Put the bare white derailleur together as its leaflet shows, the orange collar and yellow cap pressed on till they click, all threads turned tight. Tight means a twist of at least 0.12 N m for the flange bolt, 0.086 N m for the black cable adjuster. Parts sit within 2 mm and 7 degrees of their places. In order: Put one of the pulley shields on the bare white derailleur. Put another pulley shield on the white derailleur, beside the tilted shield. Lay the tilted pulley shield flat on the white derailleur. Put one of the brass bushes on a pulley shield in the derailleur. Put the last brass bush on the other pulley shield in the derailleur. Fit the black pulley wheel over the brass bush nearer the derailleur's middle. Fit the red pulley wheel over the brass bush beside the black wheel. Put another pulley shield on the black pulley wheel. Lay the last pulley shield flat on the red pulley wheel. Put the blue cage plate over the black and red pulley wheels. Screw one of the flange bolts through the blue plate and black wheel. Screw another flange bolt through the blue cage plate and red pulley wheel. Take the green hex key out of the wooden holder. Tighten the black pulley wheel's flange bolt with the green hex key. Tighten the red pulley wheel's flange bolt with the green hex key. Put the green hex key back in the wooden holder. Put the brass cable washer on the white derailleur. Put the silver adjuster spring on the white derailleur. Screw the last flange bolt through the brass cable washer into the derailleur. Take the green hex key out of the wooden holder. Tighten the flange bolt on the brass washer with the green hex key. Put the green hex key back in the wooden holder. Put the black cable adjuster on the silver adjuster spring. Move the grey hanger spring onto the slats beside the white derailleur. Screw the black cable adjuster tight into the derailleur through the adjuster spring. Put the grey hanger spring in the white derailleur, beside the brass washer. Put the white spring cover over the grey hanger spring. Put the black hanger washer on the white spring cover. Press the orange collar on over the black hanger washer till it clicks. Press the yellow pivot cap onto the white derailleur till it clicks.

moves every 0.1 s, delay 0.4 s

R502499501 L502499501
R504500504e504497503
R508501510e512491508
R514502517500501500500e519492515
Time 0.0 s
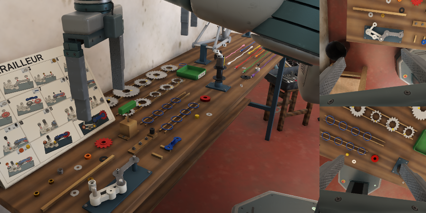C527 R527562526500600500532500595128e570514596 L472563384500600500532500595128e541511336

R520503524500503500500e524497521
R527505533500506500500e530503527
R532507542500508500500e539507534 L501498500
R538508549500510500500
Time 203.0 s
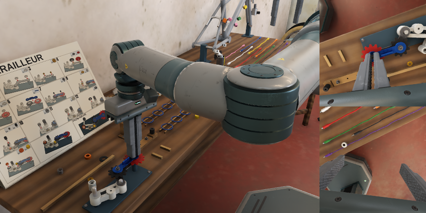C527 R651578624500600500593500537128e728547623 L482618415500600500429500430006e536546350

L501498499
L500495499
L500491499500496500500
L501492500500478500500
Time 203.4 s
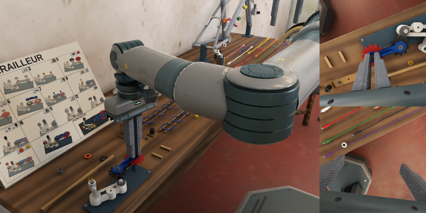C527 R651578624500600500593500537128e728547623 L483618416500600500428500431017e536546350

L501494500500456500500
L501498500500438500500
L501499500500431500500
L501500499500429500500
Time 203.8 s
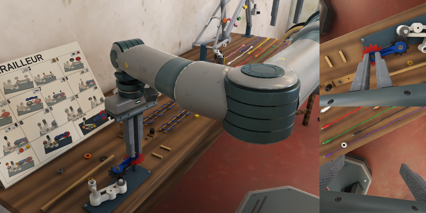C527 R652578624500600500593500537128e728547623 L483616415500600500430500429012e536546349

L501499499500429500500
L501499499500428500500
L500499500500428501500
L500499500500428501500
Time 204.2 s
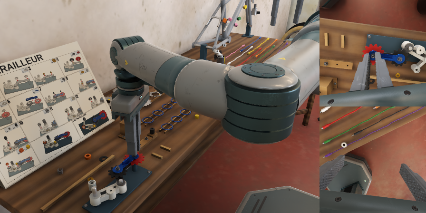C527 R652578624500600500593500537128e728547623 L483616416500600500488500401012e536546350

L500499500500428500500
L501499499500428500500
L501499499500428500500
L501499499500429500500
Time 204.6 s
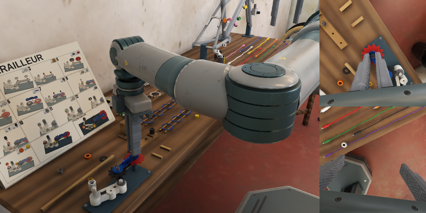C527 R652578624500600500593500537128e728547623 L483616416500600500564500424012e536546349

L501499500500429500500
L501499500500428500500
L501499500500428500500
L501499500500428500500
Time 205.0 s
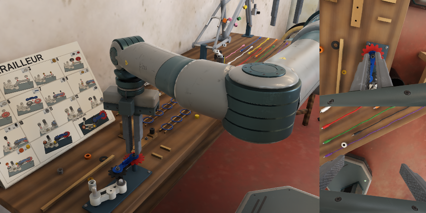C527 R652578624500600500593500537128e728547623 L483616415500600500599500485012e536546349

L501499500500428500500
L501499500500428500500
L501500499500428500500
L501500499500429500500
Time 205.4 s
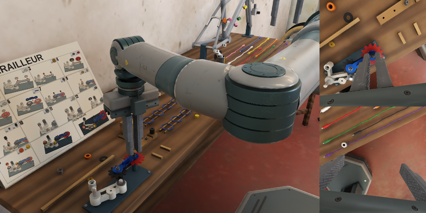C527 R652578624500600500593500537128e728547623 L483616416500600500572500569012e536546349

L501500499500429500500
L501499500500428500500
L501499500500428500500
L500499500500428501500
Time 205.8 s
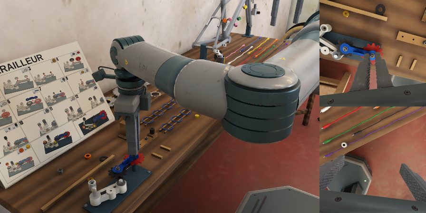C527 R652578624500600500593500537128e728547623 L483616416500600500509500600012e536546350

L500499499500429501500
L501499500500428501500
L501500499501432500500
L501504500501451500500
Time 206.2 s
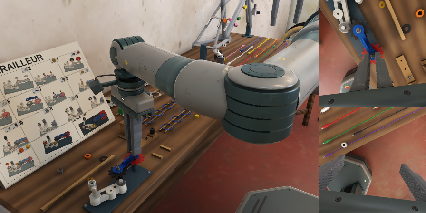C527 R652578624500600500593500537128e728547623 L483616416500600500433501575012e536546350

L501507499500473500500
L501507500500490500500
hold
hold
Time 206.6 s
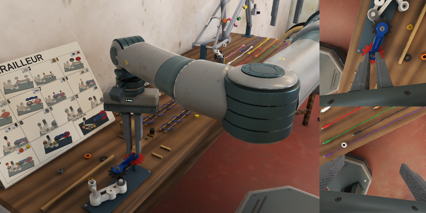C527 R652578624500600500593500537128e728547623 L483616416500600500400500503012e536546350

L501499499500500500488
L501499499
hold
hold
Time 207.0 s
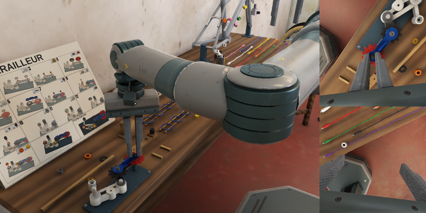C527 R652578624500600500593500537128e728547623 L483618416500600500402500480012e536546350

L501499500500504500500
L501499500500523500500
L501499500500545500500
L501499500500562500500
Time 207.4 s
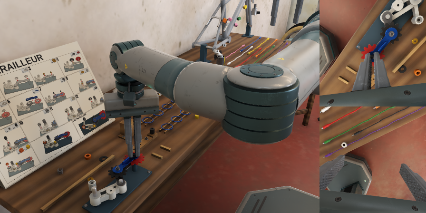C527 R651578624500600500593500537128e728547623 L482618416500600500402500480007e536546350

L501499499500569500500
L501499499500571500500
L501499499500571500500
L501499500500571500500
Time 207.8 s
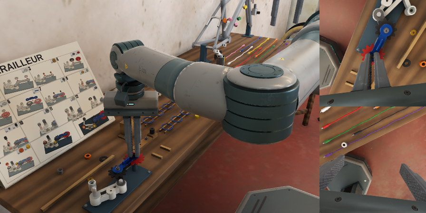C527 R652578624500600500593500537128e728547623 L482618416500600500400500509007e536546350

L501499500500571500500
L501499500500572500500
L501499500500572500500
L501499500500572500500
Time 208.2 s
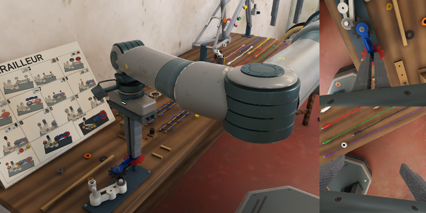C527 R652578624500600500593500537128e728547623 L483618415500600500437500578007e536546349

L501499500500571500500
L501499500500571500500
L501499500500572500500
L501499500500572500500
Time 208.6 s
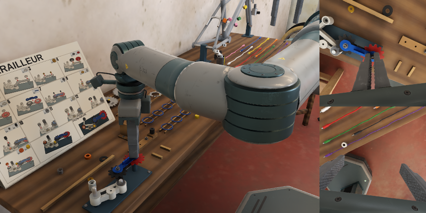C527 R652578624500600500593500537128e728547623 L483618415500600500514500599007e536546349

L501499501500572500500
L501499501500572500500
L501499501500572500500
L501499501501571500500
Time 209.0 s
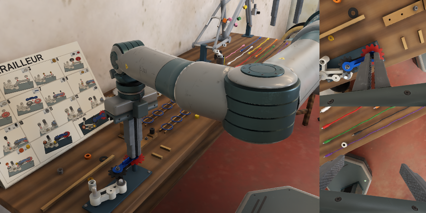C527 R651578624500600500593500537128e728547623 L483618415500600500581500558007e536546349

L501499501501571500500
L502499501500571499500
L502499501500572500500
L502499501500572500500
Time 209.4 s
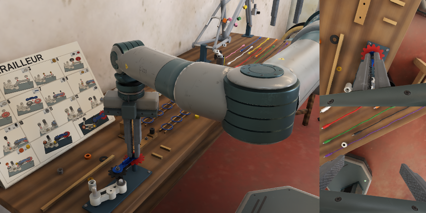C527 R651578623500600500593500537128e728547623 L482618415500600499598500480007e536546350

L502499501501572500500
L502499500500572499500
L502499500500572499500
L502499500500572499500
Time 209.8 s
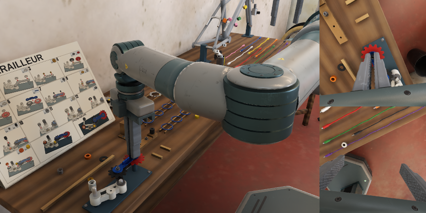C527 R651578623500600500593500537128e728547623 L482618415500600499544500410007e536546350

L502498500500568499500
L502498500500549500500
hold
hold
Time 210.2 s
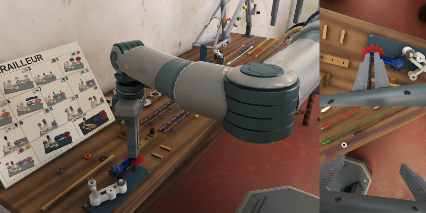C527 R651578624500600500593500537128e728547623 L482618415500600500474500403007e536546350

hold
hold
hold
L502498500500500499510
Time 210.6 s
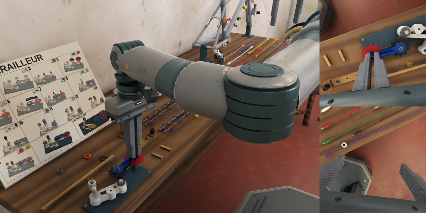C527 R651578624500600500593500537128e728547623 L482618415500600500429500429007e536546350

L502498500500500499505
hold
hold
L500500499
hold
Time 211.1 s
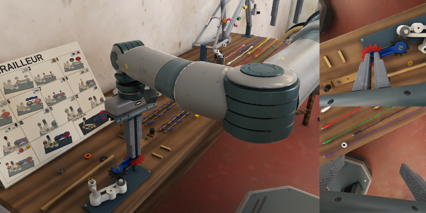C527 R651578624500600500593500537128e728547623 L483618416500600500428500430017e536546349

L501497499
L501493500
L501486502500491501500
L499481507500474501500
L498478514500457500500
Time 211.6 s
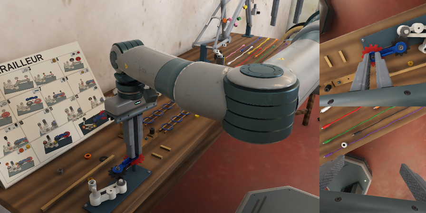C527 R652578624500600500593500537128e728547623 L483618416500600500429500430012e536546350

L498477521500445500500
L497479526500439500540
L496480529500436500540
L496482531500435500540
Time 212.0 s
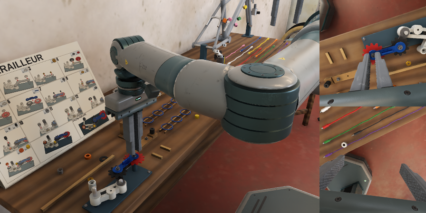C527 R652578624500600500593500537128e728547623 L482614417500600500440500420012e535547351

L496483531500435500533
L496484532500435500500e474521533
L496485533500435500500e475505531
L496486533500435500500e477491527
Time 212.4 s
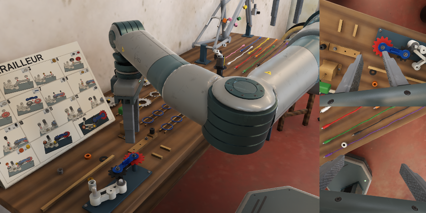C527 R651578624500600500593500537128e728547623 L481608424500600500495500400052e529555356

L496487533500435500500e479483524
L496487533500435500500e480484525
L496488533500435500500e480484527
L496490534500435500500e481487527
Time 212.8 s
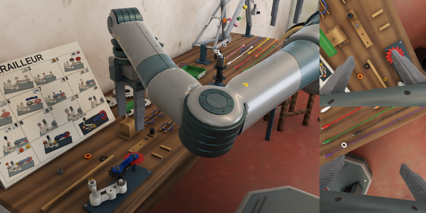C527 R651578624500600500593500537128e728547623 L479603435500600500564500423085e521562366

L495491534500434501500e482486527
L495493535500435501500e483491528
L495496534500435501500e484489528
L496502529501444500500e488492522
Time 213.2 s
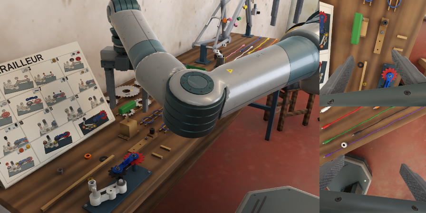C527 R652578624500600500593500537128e728547623 L477599446500600500599500486085e514557374

L498508519501460500500e493498514
L499509509501477500500e497503507
L501507502e499504503
Le500500500
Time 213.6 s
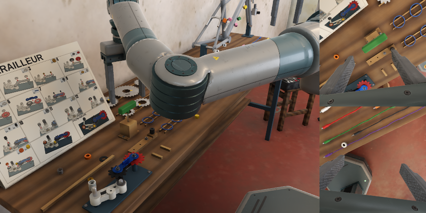C527 R652578624500600500593500537128e728547623 L475596457500600499582500557085e508553383

hold
hold
hold
L500507499
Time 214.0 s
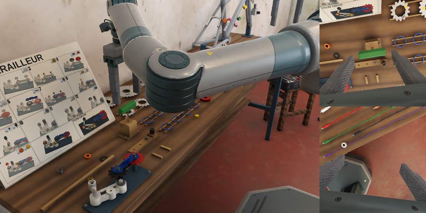C527 R652578624500600500593500537128e729547623 L475599462500600500556500583085e506553386

L499514499
L500521499
L500523499
L501519500
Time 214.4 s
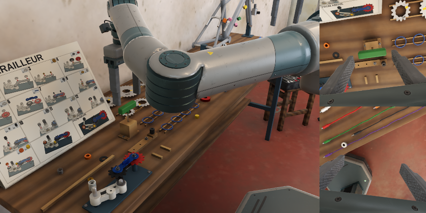C527 R652578624500600500593500537128e729547623 L475599462500600500556500583085e506553386

L501514499
L500507499
hold
hold
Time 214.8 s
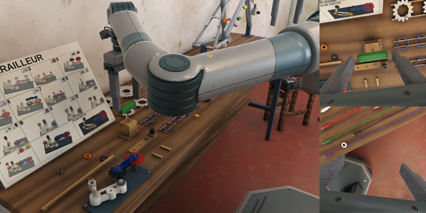C527 R652578624500600500593500537128e729547623 L474606462500600500556500583085e507555385

L501500500500500500460
L501499500500500500460
L501499500500500500460
L501499499500500500490
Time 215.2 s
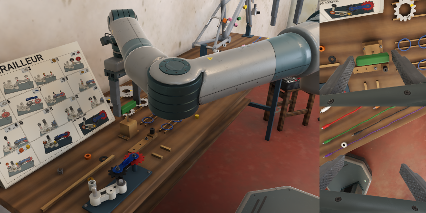C527 R652578624500600500593500537128e729547623 L474609462500600500556500583085e507556385

L501499499500500500490
L501499499500500500490
hold
hold
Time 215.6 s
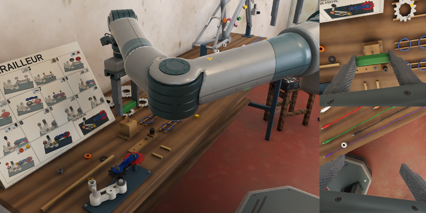C527 R652578624500600500593500537128e729547623 L474609462500600500556500583071e507556385

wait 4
L500500499
hold
hold
L500489499
L500477499
L501466499
L501462499500499500500
L501458499500491500500e496483506
L501453498500482500500e496474505
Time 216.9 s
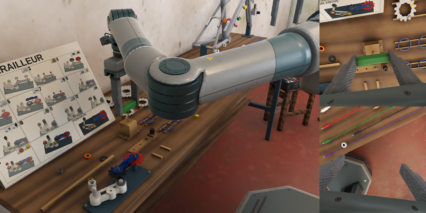C527 R652578624500600500593500537128e729547623 L474608462500600500556500583071e507556385

Re499499501 L500447489500472500500e501465498
L500447477500465500500e507462487
L499462458500461500500e516472471
L499482442500460500500e524485459
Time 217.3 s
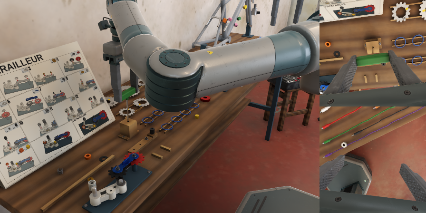C527 R652578624500600500593500537128e729547623 L474595462500600500552500585071e506552386

L498499431500460500500
L498507427500460500500
L498509427500460500500
L498510428500460500500
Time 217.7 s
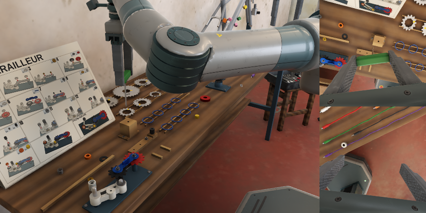C527 R652578624500600500593500537128e729547623 L474580454500600500515500599071e508541383

L498510429500460500500
L498510432500462500500
L499511440500466500500
L499511450499472500500
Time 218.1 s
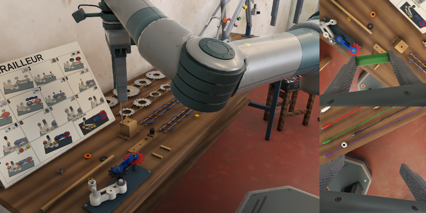C527 R652578624500600500593500537128e728547623 L474583427500600500465500593071e522542363

L500511466499480500500
L500510479499486500500
L501507490
hold
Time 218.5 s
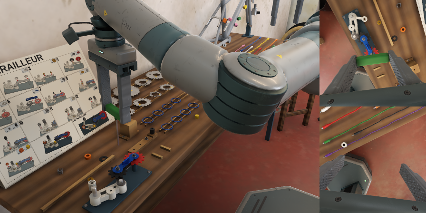C527 R652578623500600500593500537128e728547623 L473586409500600501433499574071e531544354

L501500499
hold
hold
L501506500500502500500
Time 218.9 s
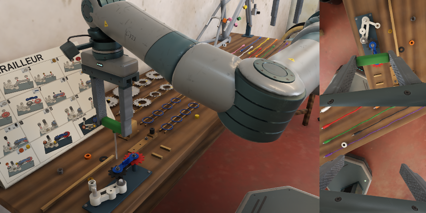C527 R651578624500600500593500537128e728547623 L473590402500600500422500563071e536545349

L501512500500504500500
L501516499500504500500
L500514499501504500500
L501509499
hold
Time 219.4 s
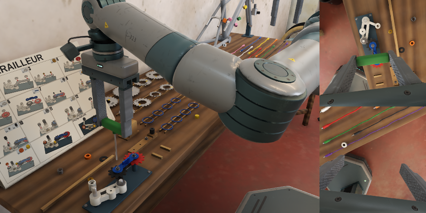C527 R652578624500600500593500537128e728547623 L473590402500600500423500564071e536545349

L501500500
hold
hold
hold
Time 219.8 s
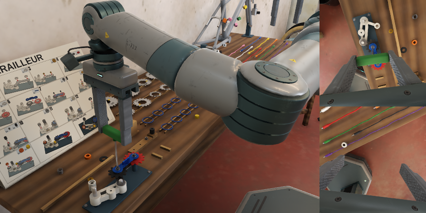C527 R651578624500600500593500537128e728547623 L473595402500600500425500567071e537545349

hold
L501500499
L501501499
L501503499
L501503500
L501503500
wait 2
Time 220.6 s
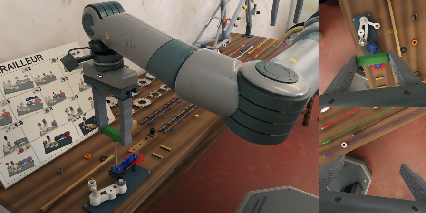C527 R652578624500600500593500537128e728547623 L473595401500600500426500567071e537545348

L501500500500522500500
L501500500500545500500
L501500500500563500500
L501500500500569500500
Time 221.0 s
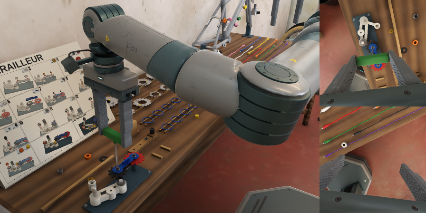C527 R652578624500600500593500537128e728547623 L473596402500600500426500567071e537545348

L501500500500570500500
L501500500500571500500
L501500500500571500500
L501500500500571500500
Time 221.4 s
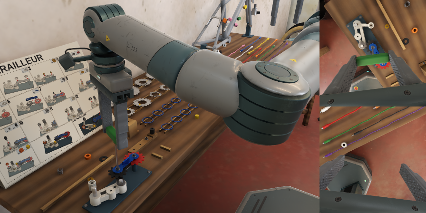C527 R652578624500600500593500537128e728547623 L473596402500600500465500594071e537545348

L501500499500571500500
L501500499500571500500
L501500499500570500500
L501500499499570500500
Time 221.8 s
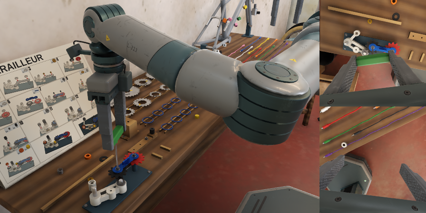C527 R652578624500600500593500537128e728547623 L473596402500600500543500590071e537545348

L501500499499571500500
L501500499499571500500
L501500499500571500500
L501500499500571500500
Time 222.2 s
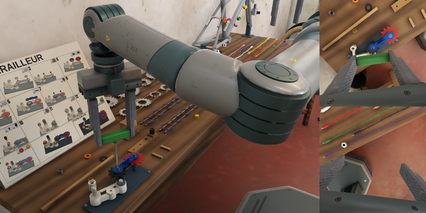C527 R652578624500600500593500537128e728547623 L473596402500600500592500540071e537545348

L501500499500571500500
L501500499500571500500
L501500499500571501500
L501500499500568501500
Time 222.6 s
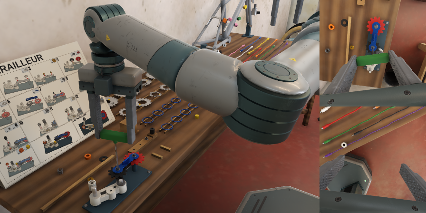C527 R652578624500600500593500537128e728547623 L473596402500600500588500453071e537545348

L501500499499549500500
L501500499499528500500
hold
hold
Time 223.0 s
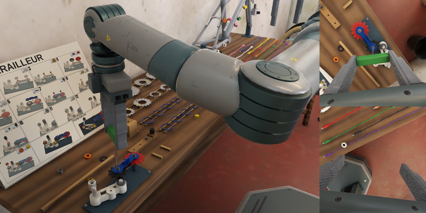C527 R652578624500600500593500537128e728547623 L473596402500600500528500404071e538545348

hold
hold
L501500499500489501500
L501499499500479501500
